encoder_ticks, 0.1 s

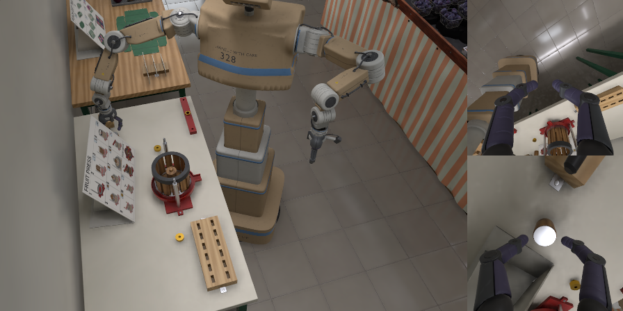R joints 67 68 -125 63 -34 14 -55, 256 -613 70, 0 0 -100, -87 49 0, 55, tips 0 -37 146, 0 35 146. L joints 113 48 -120 106 -74 11 -34, 377 351 312, 0 0 -100, 100 1 0, 24, tips 0 20 146, 0 -20 147. Torso joints 661. Base. Camera 1438 280 1537, -62 -15 -77, -24 97 1
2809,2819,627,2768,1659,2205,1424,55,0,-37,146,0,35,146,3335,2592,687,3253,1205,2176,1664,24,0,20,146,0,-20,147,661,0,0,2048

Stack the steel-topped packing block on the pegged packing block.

2768,2791,632,2727,1691,2221,1435,59,0,-38,146,0,38,146,3335,2593,687,3254,1205,2176,1664,24,0,20,146,0,-20,147,661,0,0,2048
